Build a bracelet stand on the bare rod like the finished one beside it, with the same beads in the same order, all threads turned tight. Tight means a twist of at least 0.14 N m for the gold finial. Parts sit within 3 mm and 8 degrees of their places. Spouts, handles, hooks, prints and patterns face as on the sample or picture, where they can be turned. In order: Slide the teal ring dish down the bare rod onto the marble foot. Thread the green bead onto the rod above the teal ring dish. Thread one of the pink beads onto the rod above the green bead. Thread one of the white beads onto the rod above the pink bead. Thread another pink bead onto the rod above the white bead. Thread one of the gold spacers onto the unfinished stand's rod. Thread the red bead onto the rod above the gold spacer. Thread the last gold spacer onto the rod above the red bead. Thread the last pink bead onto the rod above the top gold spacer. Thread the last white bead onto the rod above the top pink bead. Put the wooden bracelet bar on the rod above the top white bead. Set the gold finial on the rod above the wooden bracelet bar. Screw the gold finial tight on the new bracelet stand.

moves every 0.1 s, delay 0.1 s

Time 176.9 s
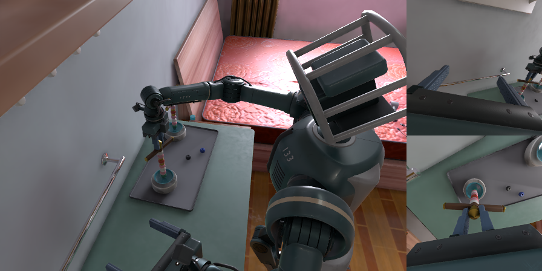C543 R456690441500600500542500591023e525648468 L460635315415513551552516584110e531698273

hold
hold
R500499500
R500497500
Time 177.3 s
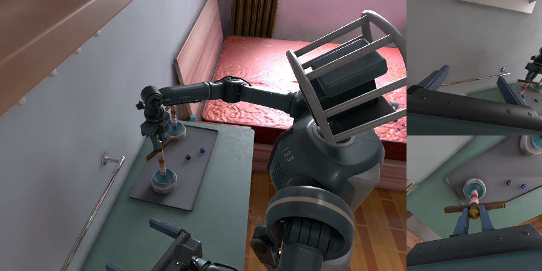C543 R456690441499600500553500585023e525648468 L460635315415513551552516584110e531698273

R500497500500497500500
R500497500500492500500
R500497500500486500500
R500497500500482500500
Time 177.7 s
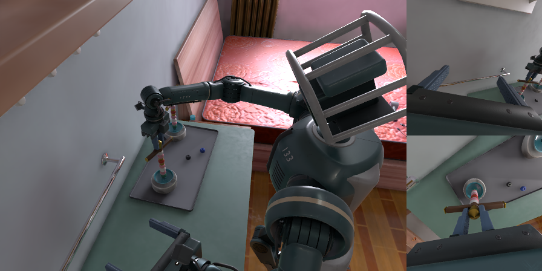C543 R456690441500600500547500588023e525648468 L460635315415514551552516584110e531698273

R501497500500481500500
R501497500500481500500
R501497500500484500500
R500497499500489501500
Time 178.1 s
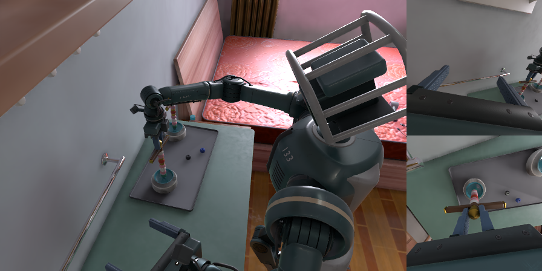C543 R456690441500600500521500598023e525647468 L460635315415513551552516584110e531698273

R500497500500495501500
hold
R500497500500500500500
hold
hold
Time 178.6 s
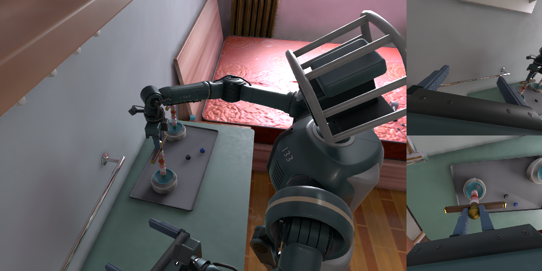C543 R456690441500600500514500599023e525647468 L460635315415514551552516584110e531698273

R500498500500500500512
R500499500
R501500500
R501501500500500500525
